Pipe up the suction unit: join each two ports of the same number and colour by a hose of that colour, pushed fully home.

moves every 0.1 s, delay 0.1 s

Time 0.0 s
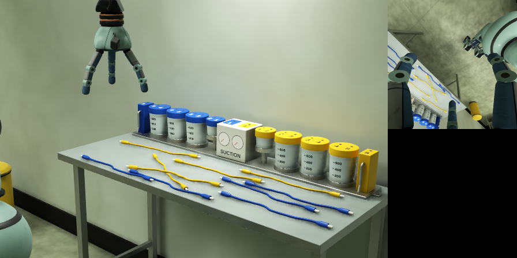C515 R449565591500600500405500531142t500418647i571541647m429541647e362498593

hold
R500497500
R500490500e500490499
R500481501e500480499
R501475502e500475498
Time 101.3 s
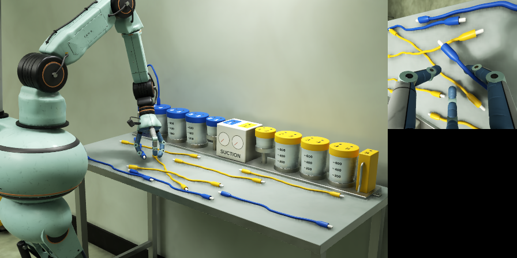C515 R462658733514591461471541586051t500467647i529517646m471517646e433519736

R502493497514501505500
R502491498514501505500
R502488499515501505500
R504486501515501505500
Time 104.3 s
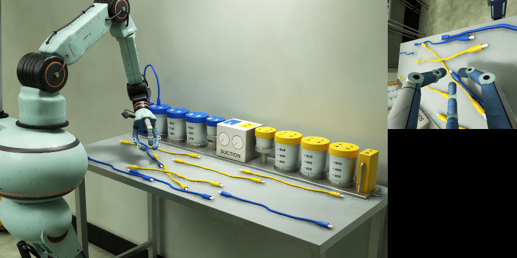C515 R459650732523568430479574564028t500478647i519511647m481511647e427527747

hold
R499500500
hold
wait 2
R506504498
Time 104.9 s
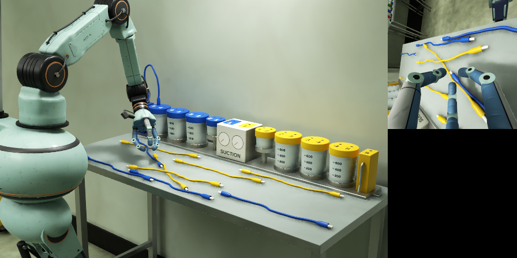C515 R459650732523567429479574564028t500478647i519511647m481511647e426528747

R511508496
R516512494500499500500
R518513493
R516515493500499499500
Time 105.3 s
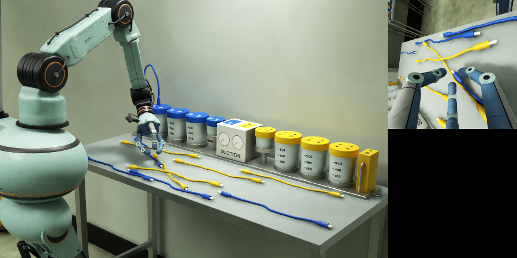C515 R465654729523567429479574563028t500478647i519511647m481511647e431532747

R514517495501498499500
R508516498
R502512499500500500500
R497507499
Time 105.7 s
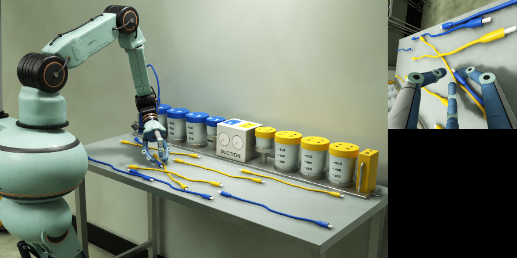C515 R469661728524567430478574563028t500478647i519511647m481511647e435538747

R494502498
R492500497
R492500497
R495502498
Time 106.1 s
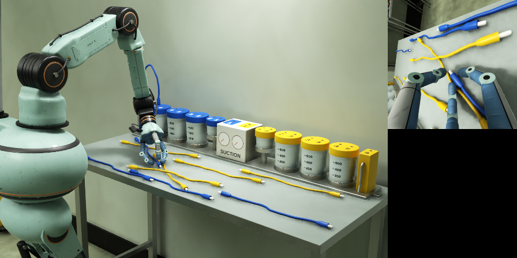C515 R466661727525567430478574563028t500478647i519511647m481511647e433537748

R499504500
R500505500
R500504500
R500503500
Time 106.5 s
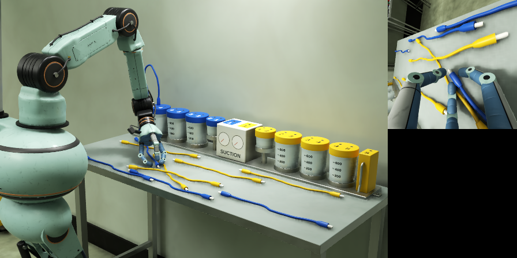C515 R466663727525567430479574563027t500478647i519511647m481509646e434538748

hold
R500502499m500503500
Rm500504501
Rm499505501
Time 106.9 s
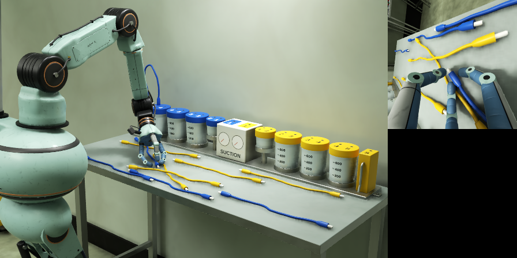C515 R466663727525567430479574564027t500478647i519511647m481508646e434539748

hold
Rm499506501
Rt500505500i496498500m504502501
R502501500500505500500m504500501
R505501501500509501500t500505500i496498500
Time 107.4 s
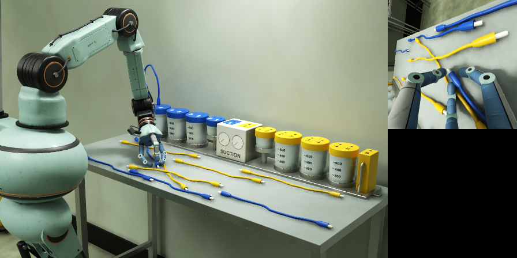C515 R466663727524567430479574564024t500480647i518510647m482508646e434539748

R504501500499507501500t500505500i495497500m505499500
R502502499t500504500m504499500
R500502499t500504498i495497497m505498498
Rt500509496i487493493m512494494
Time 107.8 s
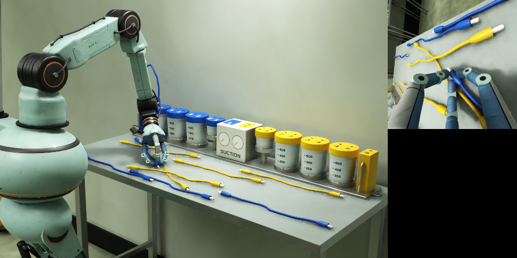C515 R467663727519567428484574565014t500486647i514507647m487506646e436540748

Rt500514493i480489488m519491489
R501500499t500513494i479490488m521491488
R503494498500499500500
R506489496500497500500t500505497i482494490m518495490
